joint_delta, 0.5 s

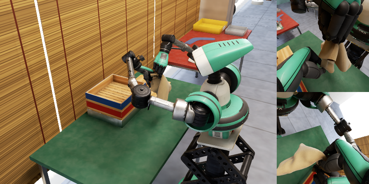R joints 105 38 -59 110 118 -81 -38, 380 -5 351, 24 10 -96, -38 93 0, 0, tips 15 40 124, 16 55 125, 7 45 63, -10 43 56, -22 42 51. L joints 107 18 -81 69 135 -104 -39, 428 8 279, -40 26 -88, 38 92 10, 0, tips 9 -43 124, 18 -49 125, 6 -43 65, -10 -41 58, -21 -40 52. Torso joints 214. Base. Camera -245 1289 1095, 44 -74 -51, -86 -51 -1

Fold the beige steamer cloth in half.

R506501503499505493509500t500494500i500505500m500499504r500499503l501499504 L500500500500500500500501t509477490i503522489m500499498r499497498l500500499 B500500500
